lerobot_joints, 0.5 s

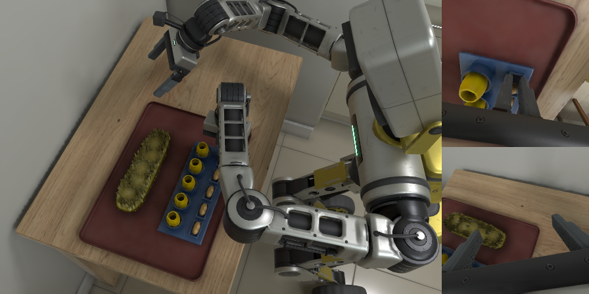R joints 76 42 -48 103 -120 90 34, 564 -193 961, 65 16 -74, 23 -97 -1, 110. L joints 93 -4 -93 84 -90 97 -20, 390 -69 795, 5 16 -99, -96 29 0, 11. Torso joints 245. Base. Camera 398 430 1725, 0 -48 -88, -100 -3 2
{"right_j1.pos": 75.9, "right_j2.pos": 42.3, "right_j3.pos": -47.6, "right_j4.pos": 102.8, "right_j5.pos": -120.4, "right_j6.pos": 90.0, "right_j7.pos": 34.1, "right_grip.pos": 100, "left_j1.pos": 92.9, "left_j2.pos": -3.6, "left_j3.pos": -92.8, "left_j4.pos": 83.7, "left_j5.pos": -90.2, "left_j6.pos": 96.7, "left_j7.pos": -19.9, "left_grip.pos": 10, "t1.pos": 245.5, "forward.pos": 0.0, "left.pos": 0.0, "turn_left.pos": 0.0}

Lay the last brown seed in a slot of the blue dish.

{"right_j1.pos": 75.9, "right_j2.pos": 42.3, "right_j3.pos": -47.6, "right_j4.pos": 102.8, "right_j5.pos": -120.5, "right_j6.pos": 90.0, "right_j7.pos": 34.1, "right_grip.pos": 100, "left_j1.pos": 93.2, "left_j2.pos": -3.6, "left_j3.pos": -92.5, "left_j4.pos": 83.7, "left_j5.pos": -90.0, "left_j6.pos": 96.9, "left_j7.pos": -19.9, "left_grip.pos": 20, "t1.pos": 245.6, "forward.pos": 0.0, "left.pos": 0.0, "turn_left.pos": 0.0}
